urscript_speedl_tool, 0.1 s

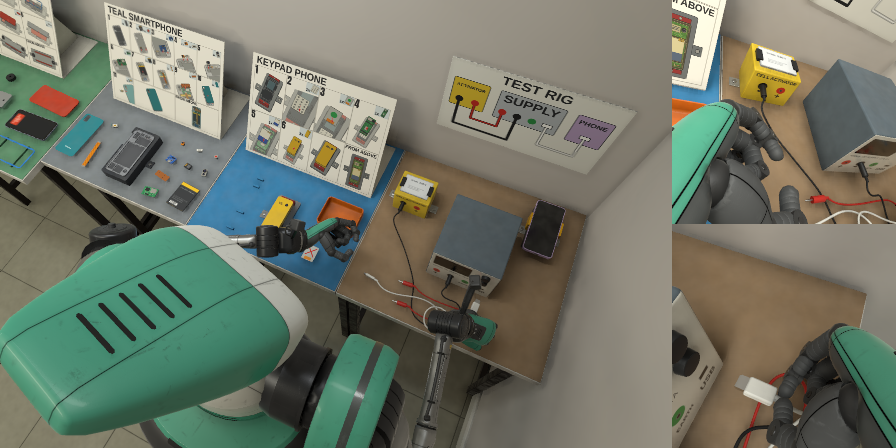R 289 1135 309, -1 87 50, 89 24 -40, 0, tips 18 37 106, 19 52 108, 7 45 63, -10 43 56, -22 41 51. L 10 1044 454, 80 46 -39, -36 -15 -92, 13, tips 17 -27 107, 18 -67 108, 6 -43 74, -10 -40 66, -21 -39 59. Base. Camera 1988, -3 89 45, 100 4 0

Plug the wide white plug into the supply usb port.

speedl(in_tool([0.037, 0.004, 0.061, -0.09, -0.04, 0.02]), a=5) # right
rq_move(255) # right
set_thumb([0.000, -0.010, 0.005]) # right
set_index([-0.001, 0.017, 0.012]) # right
set_middle([0.000, 0.000, 0.000]) # right
set_ring([0.000, 0.000, 0.000]) # right
set_little([0.000, 0.000, 0.000]) # right
speedl(in_tool([0.000, 0.000, 0.000, 0.00, 0.00, 0.00]), a=5) # left
rq_move(219) # left
set_thumb([0.000, 0.000, 0.000]) # left
set_index([0.000, 0.000, 0.000]) # left
set_middle([0.000, 0.000, 0.000]) # left
set_ring([0.000, 0.000, 0.000]) # left
set_little([0.000, 0.000, 0.000]) # left
set_base([0.000, 0.000, 0.00])
